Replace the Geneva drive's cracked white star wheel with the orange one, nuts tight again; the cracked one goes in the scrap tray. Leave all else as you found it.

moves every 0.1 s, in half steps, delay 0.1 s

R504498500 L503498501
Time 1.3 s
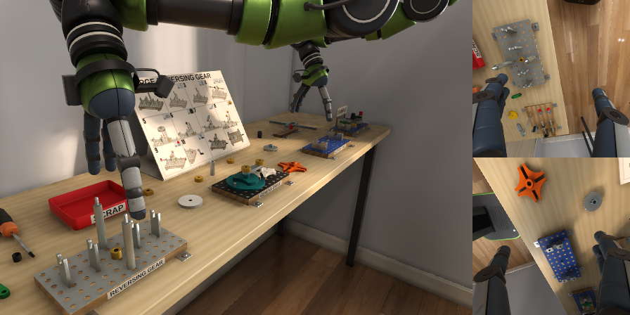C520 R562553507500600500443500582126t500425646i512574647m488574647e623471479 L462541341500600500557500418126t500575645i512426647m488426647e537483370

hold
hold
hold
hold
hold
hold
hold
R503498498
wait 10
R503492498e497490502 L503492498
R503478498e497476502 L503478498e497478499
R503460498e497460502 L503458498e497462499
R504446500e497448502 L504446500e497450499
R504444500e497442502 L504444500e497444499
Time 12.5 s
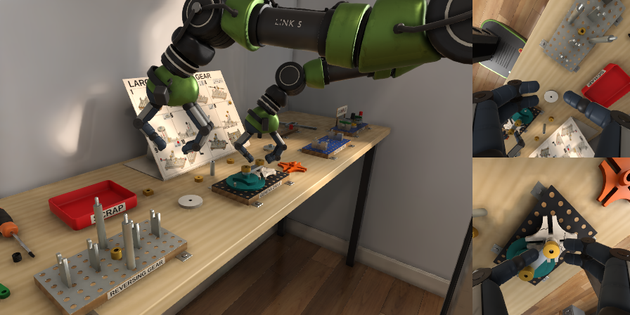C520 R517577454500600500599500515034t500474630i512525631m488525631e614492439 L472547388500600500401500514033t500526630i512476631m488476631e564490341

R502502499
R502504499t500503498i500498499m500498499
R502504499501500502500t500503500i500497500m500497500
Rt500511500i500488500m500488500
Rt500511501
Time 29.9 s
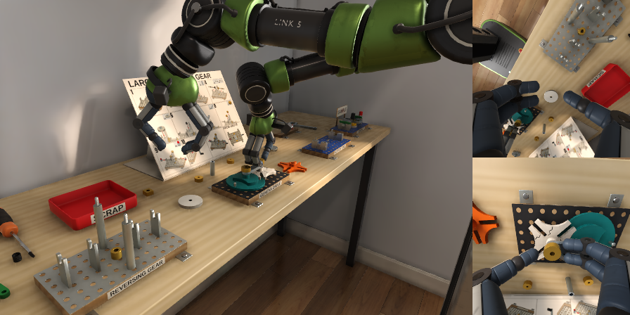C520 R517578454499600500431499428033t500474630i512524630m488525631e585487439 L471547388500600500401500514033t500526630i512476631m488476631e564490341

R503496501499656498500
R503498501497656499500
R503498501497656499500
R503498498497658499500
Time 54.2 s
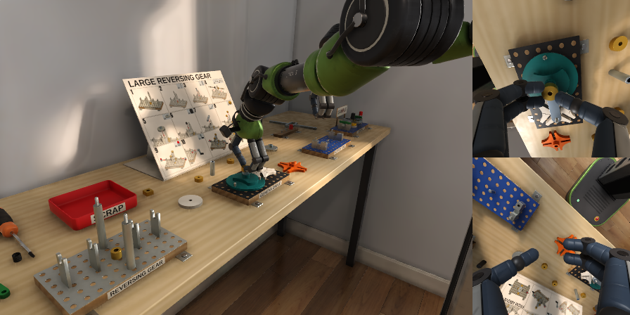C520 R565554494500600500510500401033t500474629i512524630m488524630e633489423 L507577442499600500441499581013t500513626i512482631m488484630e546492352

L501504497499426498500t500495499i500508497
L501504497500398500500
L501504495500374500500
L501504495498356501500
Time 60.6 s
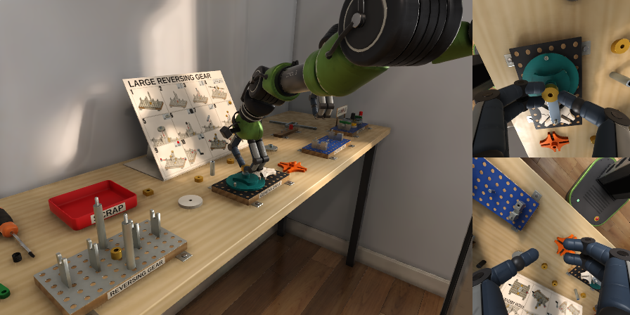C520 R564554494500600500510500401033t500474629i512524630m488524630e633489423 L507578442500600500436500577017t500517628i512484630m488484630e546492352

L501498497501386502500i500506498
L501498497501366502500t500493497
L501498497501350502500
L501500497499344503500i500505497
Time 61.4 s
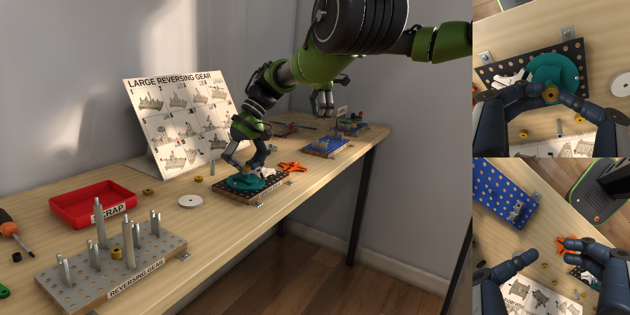C520 R564554495500600500510500401033t500474629i512524630m488524630e633489423 L507578441500600501428501430016t500518629i512484630m488485630e540489376

L503498498497342499500
L503498498499342498500
L505498497499342498500
L504498500499342498500
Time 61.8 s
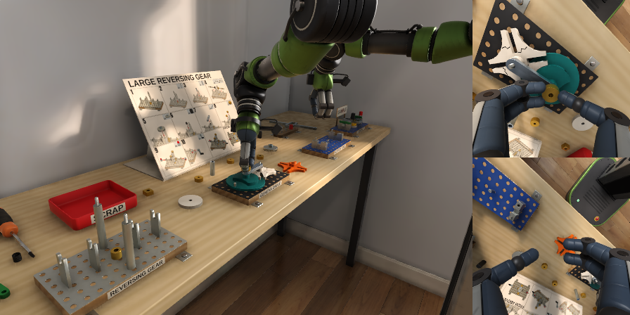C520 R564554494500600500510500401033t500474629i512524630m488524630e633489423 L507578441499600501510501401016t500518629i512484630m488485630e534485385

L504498500499342498500
L504498500499342498500
L504498500501342497500
L504498500501342497500
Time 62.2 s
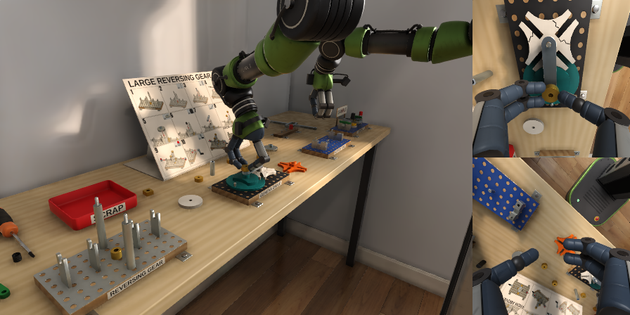C520 R564554494500600500510500401033t500474629i512524630m488524630e633489423 L507577441499600500584501446016t500517628i512484630m488484630e530486381

L503498501502342499500
L503500501502342499500t500494498i500507496
L503500501502342499500
L501500502502342499500
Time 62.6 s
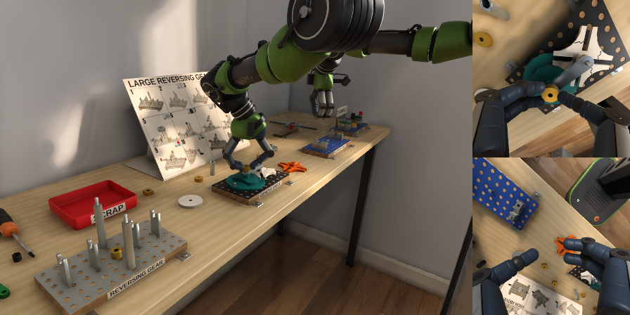C520 R564554494500600500510500401033t500474629i512524630m488524630e633489423 L507577441499600500598501521016t500517629i512484630m488484630e533489372

L501500502502342499500
L500500500500344500500
L500500500501356502500
L502500499501374502500
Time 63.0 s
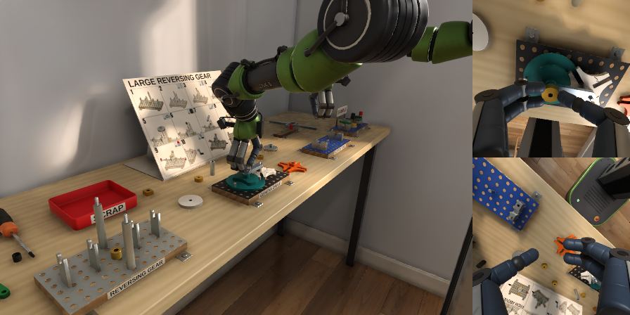C520 R564554494500600500510500401033t500474629i512524630m488524630e633489423 L507577442500600498544501590016t500517629i512484630m488484630e541492359

L502500499504392502500t500495498i500506497
L502500499503448501500t500498499i500503499m500502499
L502500499503514501500t500501500i500499500m500499500
L502500499501570502500t500502500i500498500m500498500
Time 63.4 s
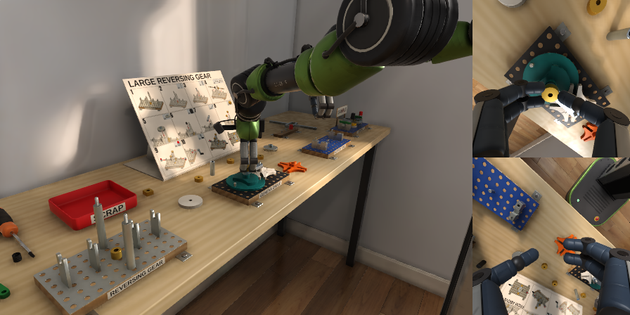C520 R564554494500600500510500401033t500474629i512524630m488524630e633489423 L507577442501600500496500600017t500518629i512483630m488484630e546492353

L502500499501608502500t500503500i500497500m500496500
L502500499500634500500t500504500i500496500m500495500
L502498499502650499500t500506500i500494500m500493500
L503496501502656499500
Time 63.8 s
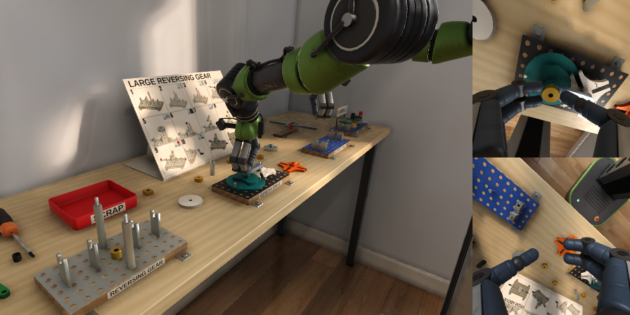C520 R564554494500600500510500401033t500474629i512524630m488524630e633489423 L507578442499600499560501580027t500523629i512479630m488479630e541491360

L502496499501658497500
L502498499499658498500
L501498497497658499500
L501498497497658499500
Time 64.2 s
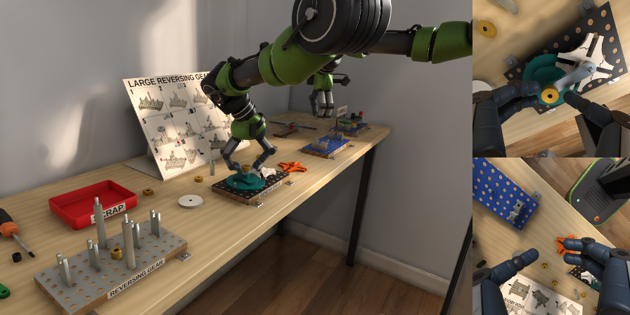C520 R564554494500600500510500401033t500474629i512524630m488524630e633489423 L507578442499600501600501503033t500526629i512476630m488475630e533489373

L501496497497658499500
L501496497497658499500
L501498497497656499500
L500498496498656501500
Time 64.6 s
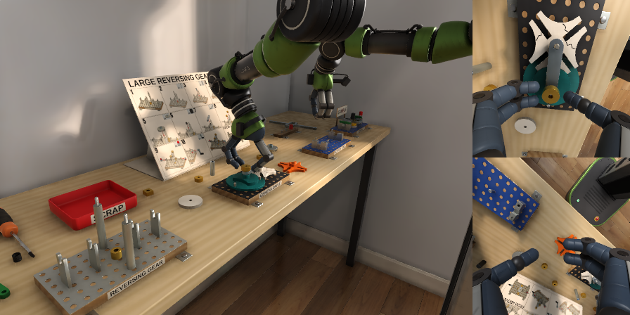C520 R564554495500600500510500401033t500474629i512524630m488524630e633489423 L507578442500600501564501423033t500526629i512476630m488475630e530485384

L500498496498656501500
L501498497498658501500
L501498497498658501500
L501498497498658501500
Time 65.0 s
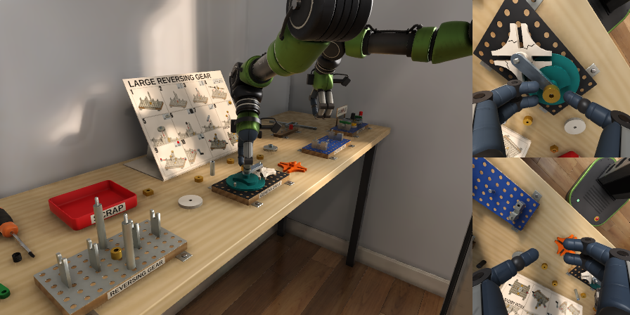C520 R565554495500600500510500401033t500474629i512524630m488524630e633489423 L507578442500600501492501400033t500526629i512476630m488475630e534485385

L501498497498658501500
L501500497499656503500
L501500497499656503500
L501500497501656502500
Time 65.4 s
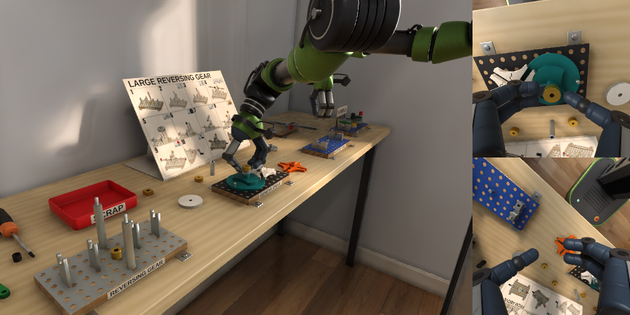C520 R565554495500600500510500401033t500474629i512524630m488524630e633489423 L507578442500600500411500454033t500526629i512476630m488475630e541490372

L499498498500658500500
L501498497500656500500t500498500i500502500m500502500
L500498500503644501500t500489500i500510500m500511500
L500498500503626501500t500488500i500511500m500512500
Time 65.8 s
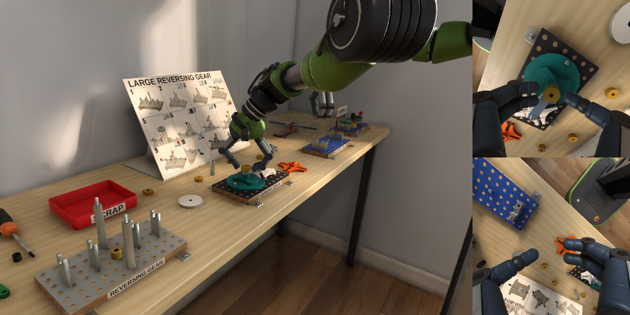C520 R564554494500600500510500401033t500474629i512524630m488524630e633489423 L507578442501600498405501530031t500525629i512477630m488476630e544492361

L500498500504610500500t500499500i500500501m500501500
L502500499504580500500t500500498i500499499m500499499
L502500499t500497496i500501498m500500498
Lt500493495i500504497m500504497
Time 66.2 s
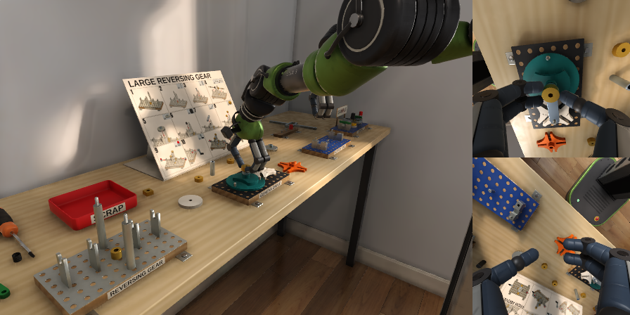C520 R564554494500600500510500401033t500474629i512524630m488524630e633489423 L507578442500600499438501578021t500520629i512481630m488482630e546492353

Lt500495497m500503498
Lt500495498i500504499m500503499
L501498497500500500500t500497499i500503499m500501500
hold
Li500504499m500502500
L501498497500488500500t500496499
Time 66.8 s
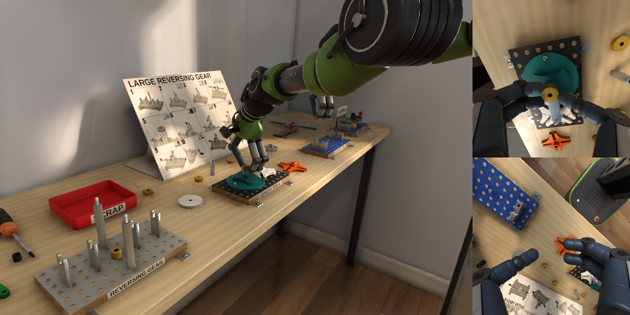C520 R564554495500600500510500401033t500474629i512524630m488524630e633489423 L507578442500600500441500581018t500518627i512482629m488484629e546492352

L502500496500458500500
L501500497500426500500
L501500497500398500500t500495498m500503499
L501498497500374500500t500494497i500504498
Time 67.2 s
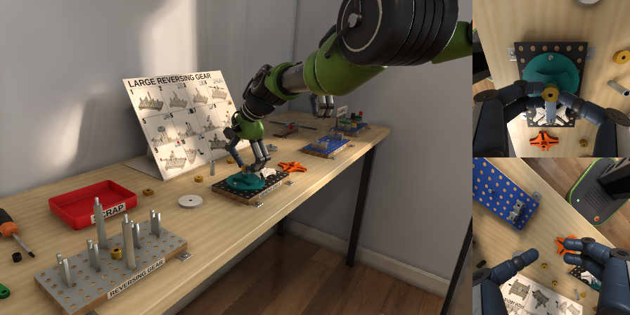C520 R564554494500600500510500401033t500474629i512524630m488524630e633489423 L507578442501600500418501558017t500518628i512483630m488485629e545492354

L501498497499358503500t500493497i500505498m500503499
L501498497499346503500
L502498496499342503500
L502498496499342503500
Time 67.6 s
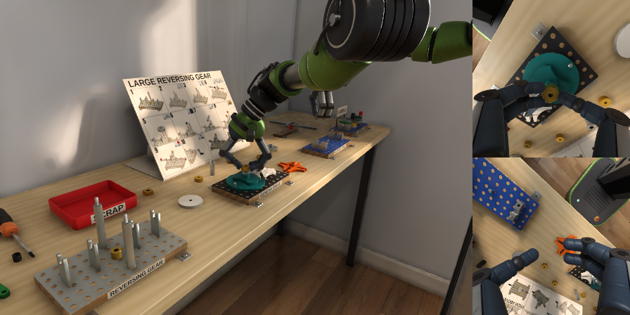C520 R564554494500600500510500401033t500474629i512524630m488524630e633489423 L507578442501600501402501479017t500518628i512483630m488485629e543491367

L502498496498342501500
L503498498498342501500
L505498497497342499500
L505498497497342499500
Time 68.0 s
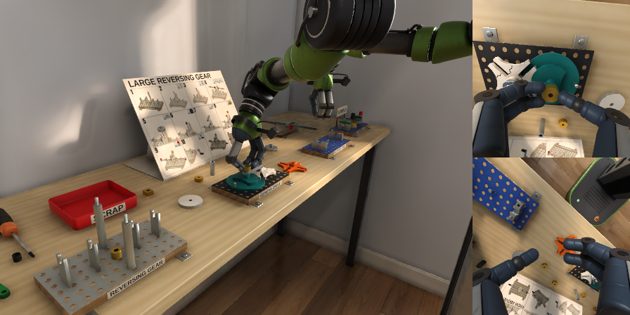C520 R564554494500600500510500401033t500474629i512524630m488524630e633489423 L507578441499600502455501410017t500518628i512484630m488485629e538487380

L505498497497342499500
L503498498499342498500
L503498501499342498500m500505498
L503498501501342497500
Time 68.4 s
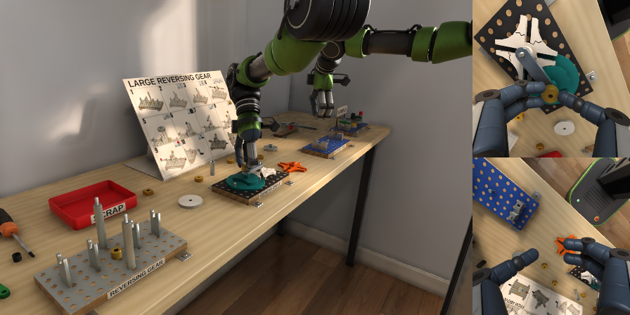C520 R564554494500600500510500401033t500474629i512524630m488524630e633489423 L507577441499600501542501409017t500517628i512484630m488484630e532485385

L503498501499342498500
L503498501501342497500
L503498501501342497500
L503500501501342497500
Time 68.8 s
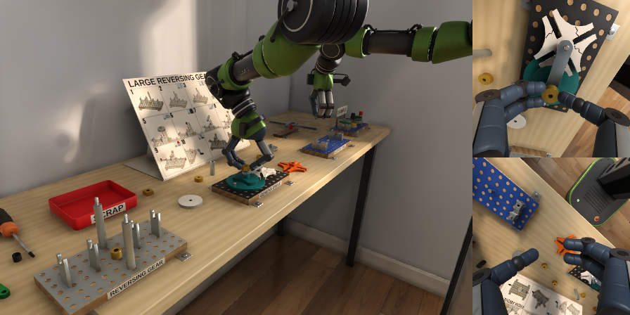C520 R564554494500600500510500401033t500474629i512524630m488524630e633489423 L507577442499600500597501477017t500517628i512484630m488484630e531487377

L502500499502342499500
L502500499502342499500
L502500499502342499500
L502500499502344499500
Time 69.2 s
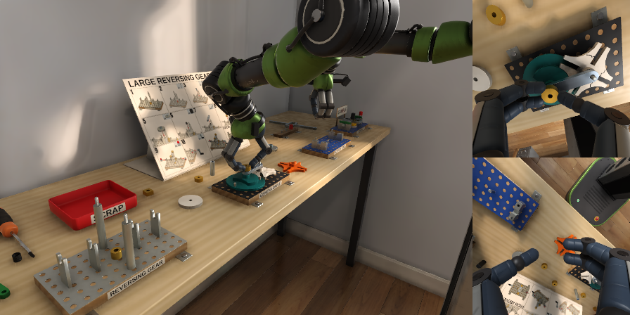C520 R564554494500600500510500401033t500474629i512524630m488524630e633489423 L507577442499600499578501562017t500517628i512484630m488483630e538491364

L502500499502350499500
L502500499501366502500
L502500499501380502500
L503500498501416502500t500497499i500503499m500504498
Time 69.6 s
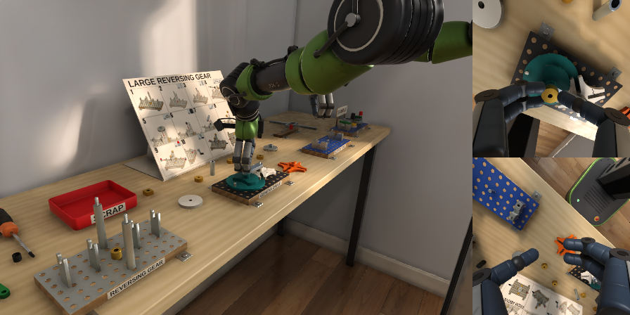C520 R564554494500600500510500401033t500474629i512524630m488524630e633489423 L507577442500600499510501600017t500517628i512484630m488483630e545492354

L503500498503480501500t500499500i500501500m500501500
L503500498501544502500t500501500i500499500m500499500
L503500498501592502500t500503500i500498500m500497500
L503500498501624502500t500504500i500496500m500495500
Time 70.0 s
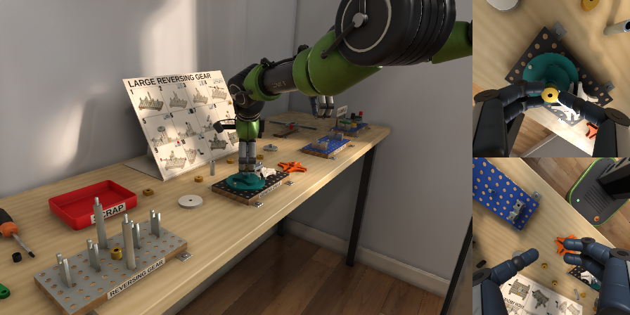C520 R564554494500600500510500401033t500474629i512524630m488524630e633489423 L507577442500600499515501599020t500519629i512482630m488482630e545492354

L502500499500642500500t500506500i500494500m500493500
L502498499502654499500i500494500
L500498500502658499500
L502498499499658498500t500502500
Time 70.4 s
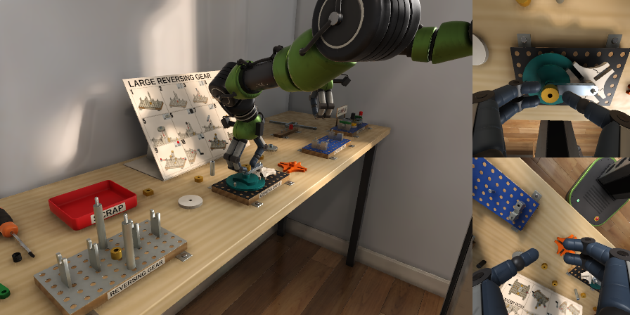C520 R564554494500600500510500401033t500474629i512524630m488524630e633489423 L507578442499600500576501565031t500524629i512477630m488476630e540491361

L501498497499658498500t500501501
L501498497497658499500
L502498496497658499500
L501498497497658499500
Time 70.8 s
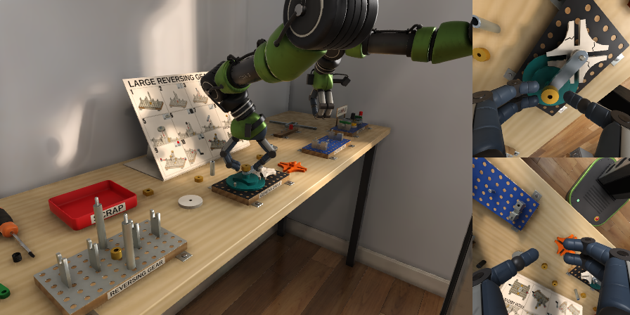C520 R564554494500600500510500401033t500474629i512524630m488524630e633489423 L507578442499600501595501470033t500526629i512475630m488476630e531487378

L501498497497658499500
L501498497498658501500
L501498497498656501500
L501498497498656501500
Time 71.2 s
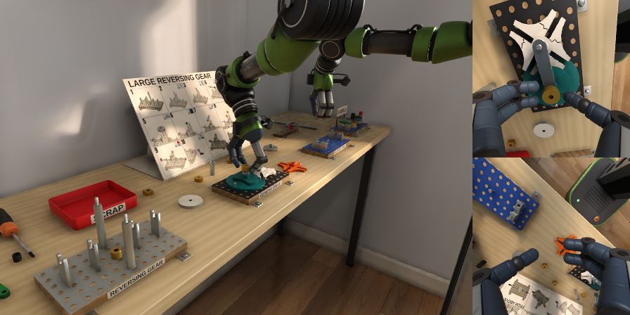C520 R564554495500600500510500401033t500474629i512524630m488524630e633489423 L507578442500600501535501406033t500526630i512475630m488476630e532485385

L501498497498656501500
L501498497498658501500
L500498496498658501500
L499498498499658503500
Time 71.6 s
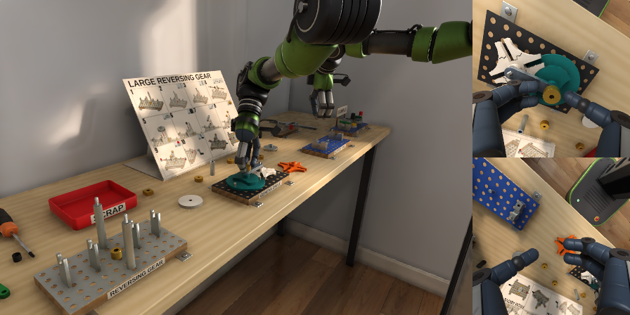C520 R565554495500600500510500401033t500474629i512524630m488524630e633489423 L507578442501600501449501414033t500526630i512475630m488476630e538487380

L499500498499658503500
L501500497501658502500
L501500497501656502500
L501498497500656500500
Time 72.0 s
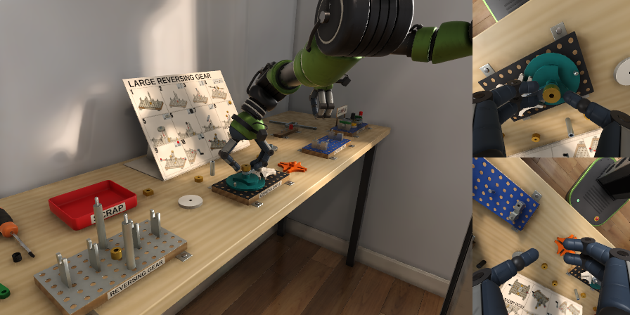C520 R565554494500600500510500401033t500474629i512524630m488524630e633489423 L507578442501600500401501486033t500526630i512475630m488476630e543491366

L501498497501650502500t500493500i500506500m500506500
L500498500503636501500t500488500i500512500m500512500
L502500499504620500500t500489500i500512500
L500498500504596500500t500499499i500500499m500500499
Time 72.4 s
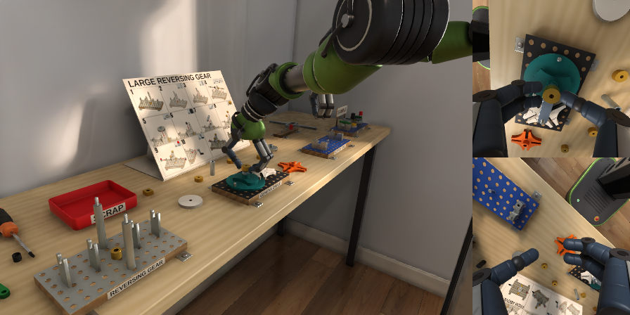C520 R564554494500600500510500401033t500474629i512524630m488524630e633489423 L507578442500600498417501556020t500519630i512482631m488483630e545492356

L502500499503562501500t500498497i500499499m500498499
Lt500495494i500501497m500500498
Lt500493495i500503498m500503498
Lt500492496i500505498m500505498
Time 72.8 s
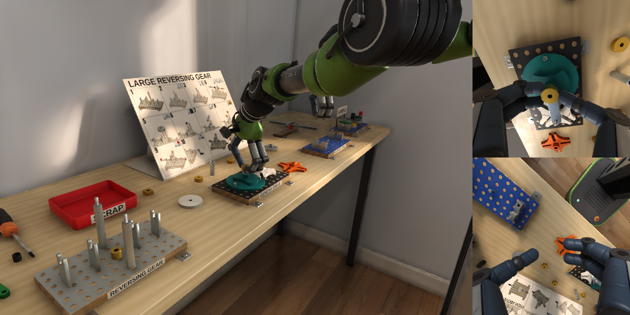C520 R564554494500600500510500401033t500474629i512524630m488524630e633489423 L507578442499600500441500581018t500518628i512482630m488483629e546492352

Lt500493498
L502498499502498499500t500493497i500506498
L502498496502472499500m500505499
L502498496500440500500t500492496i500507497m500506498
L502498496500412500500
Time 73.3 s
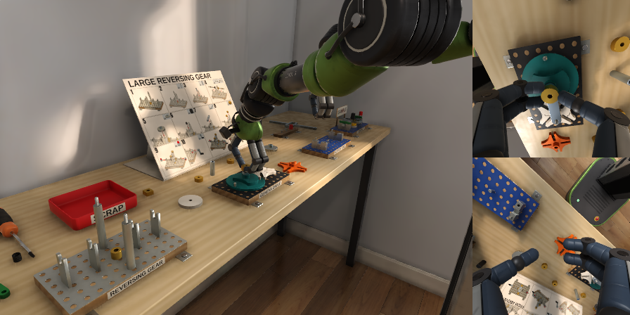C520 R564554494500600500510500401033t500474629i512524630m488524630e633489423 L507578442500600500436500577017t500517628i512483630m488484629e546492353

L501498497500386500500
L501498497501364502500
L501496497499350503500
L502496499499342503500
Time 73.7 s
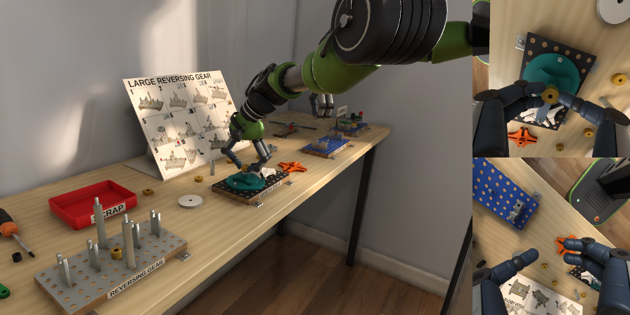C520 R564554494500600500510500401033t500474629i512524630m488524630e633489423 L507578442502600500403502523016t500517628i512484630m488484630e544491361

L503496498499342503500
L503496498499340503500
L503496498497340502500
L503496498497340502500
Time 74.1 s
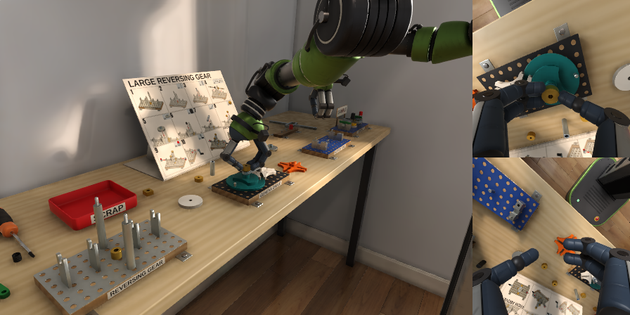C520 R564554494500600500510500401033t500474629i512524630m488524630e633489423 L507578441501600502421502439016t500517628i512484629m488484630e540489376

L503496498496342500500
L503496498497342499500
L503496498497342499500
L504496500497340499500
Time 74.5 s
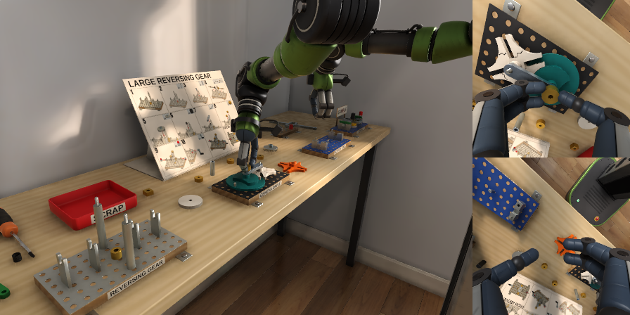C520 R564554494500600500510500401033t500474629i512524630m488524630e633489423 L507578441500600501498501400016t500517628i512484629m488484630e534485385

L504496500497340499500
L503494501499342498500
L503494501499342498500
L503494501501344497500
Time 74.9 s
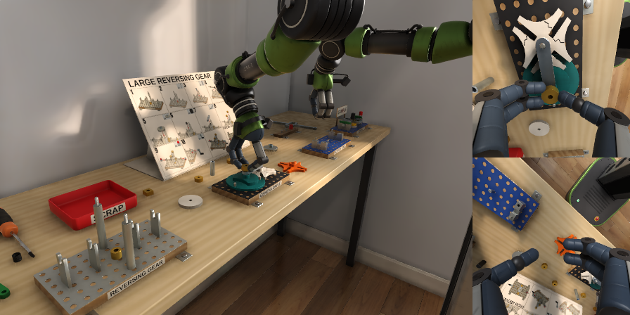C520 R564554494500600500510500401033t500474629i512524630m488524630e633489423 L507578441499600500578501437016t500517628i512484630m488484630e530486381

L503494501502342499500i500505498m500507496
L502494499502342499500
L502494499502342499500
L502492499501344497500
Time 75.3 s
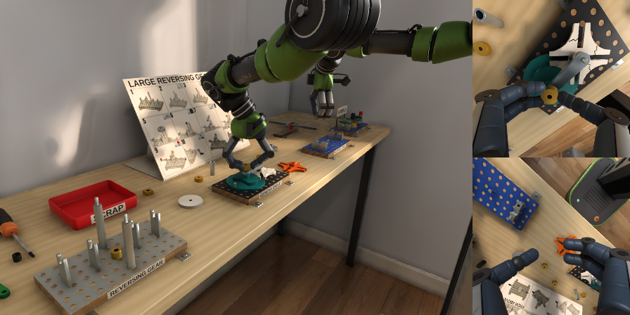C520 R565554494500600500510500401033t500474629i512524630m488524630e633489423 L507577442499600500598501522016t500516628i512484630m488483630e535490369

L503494498502344499500t500494498
L501494497500344500500
L501496497501356502500
L501496497503370501500
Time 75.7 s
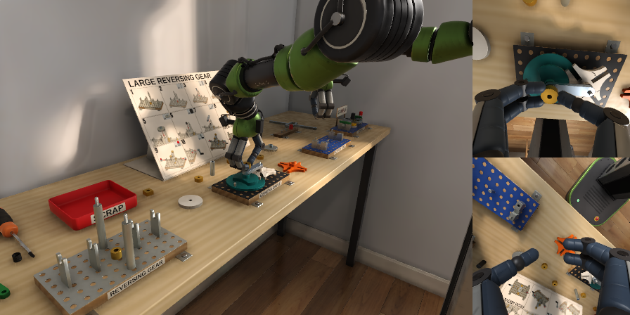C520 R564554494500600500510500401033t500474629i512524630m488524630e633489423 L507576442500600499544501590016t500516628i512484630m488483630e543492356

L502496499503388501500
L502492499503422501500
L503488501503458501500
L502490499501484502500t500495498i500504498m500507495
